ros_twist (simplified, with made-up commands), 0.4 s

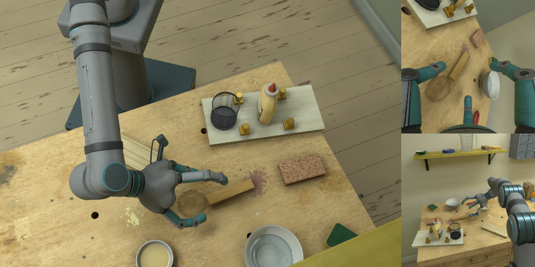R 460 -535 101, 77 29 -57, 59 -67 45, 113, tips 0 -67 179, 57 33 179, -58 33 179. Camera 492 -785 1003, -8 40 -91, 97 25 2

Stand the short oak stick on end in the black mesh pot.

twist: {linear: {x: 0.017, y: 0.007, z: -0.029}, angular: {x: 0.00, y: 0.00, z: 0.00}}
gripper: {position: 0.090}
thumb: {thumb_x: 0.000, thumb_y: 0.032, thumb_z: 0.000}
index: {index_x: -0.024, index_y: -0.014, index_z: 0.001}
middle: {middle_x: 0.026, middle_y: -0.015, middle_z: 0.000}
